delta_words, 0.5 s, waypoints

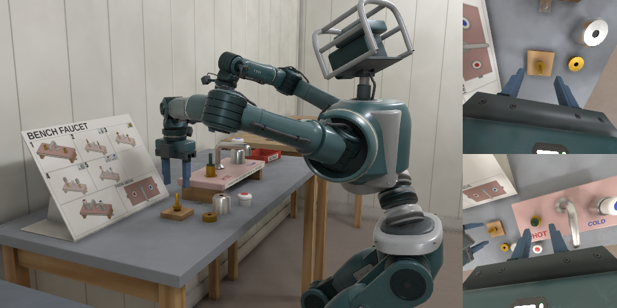R -51 208 1420, -23 97 11, 44 1 90, 35. L -155 333 1220, 1 100 0, 83 -1 -55, 60. Base. Camera 434, 0 20 98, 100 0 0

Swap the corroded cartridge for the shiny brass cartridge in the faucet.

R left 17 down 37 near 19 tipaway 0 L right 0 tipaway 0 B500500500
